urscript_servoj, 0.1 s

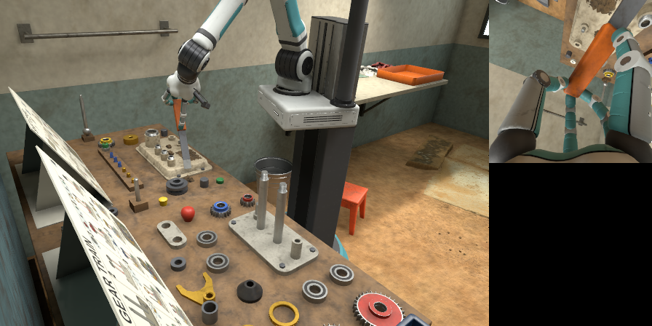R joints -32 19 113 -44 72 70, 502 82 214, 14 -69 -71, 94 -13 31, 21, tips 0 -17 144, 91 -29 144, 13 20 145, -9 12 144, -89 -29 145. Torso joints 652. Base. Camera 588 1257 572, -24 -86 -45, -97 25 4
servoj([-0.5573, 0.3388, 1.9754, -0.7639, 1.2631, 1.2212])
rq_move(221)
set_thumb([0.000, -0.017, 0.144])
set_index([0.091, -0.029, 0.144])
set_middle([0.013, 0.020, 0.145])
set_ring([-0.009, 0.012, 0.144])
set_little([-0.089, -0.029, 0.145])
set_torso([0.652])
set_base([0.000, 0.000, 0.0000])

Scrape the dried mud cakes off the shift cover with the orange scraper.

servoj([-0.5705, 0.3594, 1.9711, -0.7593, 1.2557, 1.2411])
rq_move(245)
set_thumb([0.001, 0.008, 0.126])
set_index([0.089, -0.029, 0.145])
set_middle([-0.014, -0.015, 0.105])
set_ring([0.010, 0.007, 0.134])
